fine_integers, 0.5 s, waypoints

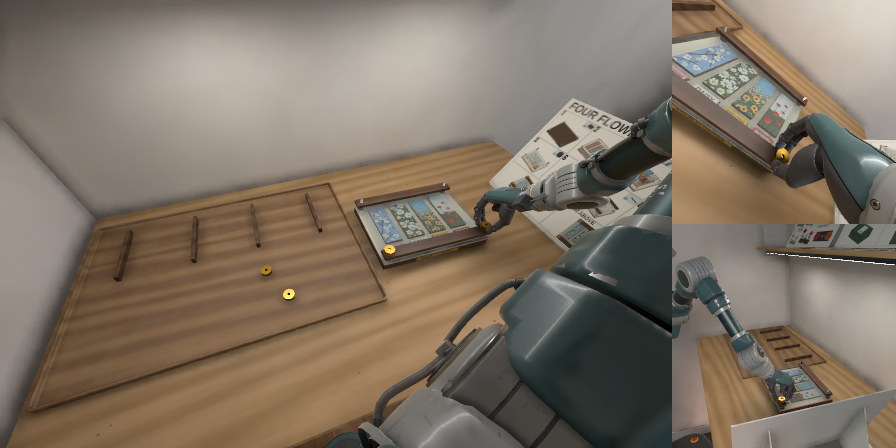R 247 -642 67, 0 2 -100, 96 -30 0, 16, tips 18 32 124, 24 62 125, 6 65 125, -10 42 56, -22 41 51. Base. Head -38 46. Camera 115 -53 557, 55 -42 -72, -61 -79 0
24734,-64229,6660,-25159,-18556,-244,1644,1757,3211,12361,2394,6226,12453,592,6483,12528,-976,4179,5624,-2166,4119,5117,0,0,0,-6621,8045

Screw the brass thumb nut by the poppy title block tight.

24604,-64709,6574,-28427,-13066,-50,156,1452,4096,12166,2290,5704,12349,552,5735,12214,-1077,4374,5534,-2166,4218,5122,1,-12,-7,-6615,8045
